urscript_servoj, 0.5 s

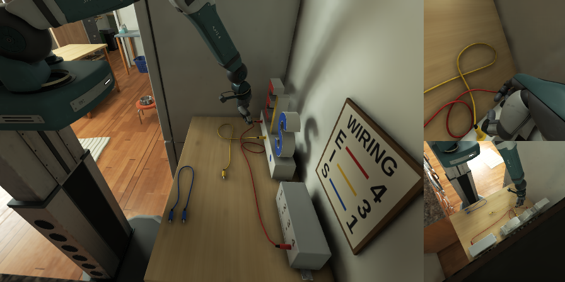R joints -27 66 80 13 -78, 622 251 73, 41 -45 -79, -3 86 -51, 12, tips 18 28 106, 17 66 108, 6 43 74. Torso joints 869. Base. Camera 503 -454 541, -5 78 -62, 100 5 -3
servoj([-0.4689, 1.1559, 1.3969, 0.2315, -1.3616])
rq_move(224)
set_thumb([0.018, 0.028, 0.106])
set_index([0.017, 0.066, 0.108])
set_middle([0.006, 0.043, 0.074])
set_torso([0.869])
set_base([0.000, 0.000, 0.0000])

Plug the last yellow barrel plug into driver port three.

servoj([-0.3869, 1.2749, 1.2466, 0.2976, -1.3821])
set_index([0.018, 0.066, 0.107])
set_base([0.000, 0.000, -0.0001])
